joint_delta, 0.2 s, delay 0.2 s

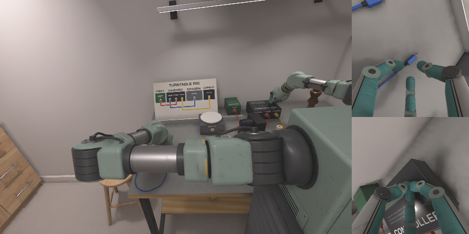R joints 80 16 -83 41 88 -57 -150, 798 -157 84, 59 15 -79, -77 -20 -61, 0, tips 0 -6 147, 5 2 146, -5 2 146. L joints 58 92 -81 118 67 -44 -129, 439 484 53, 59 -3 -81, 81 -3 59, 28, tips 0 22 147, 19 -11 146, -19 -11 147. Torso joints 330. Base. Camera -232 342 629, 85 11 -51, 6 -99 -10

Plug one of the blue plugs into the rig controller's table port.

R494491501482504503487533t500525483i471484475m528485476 L490460495462481504507499t500500500i500500499m500500500
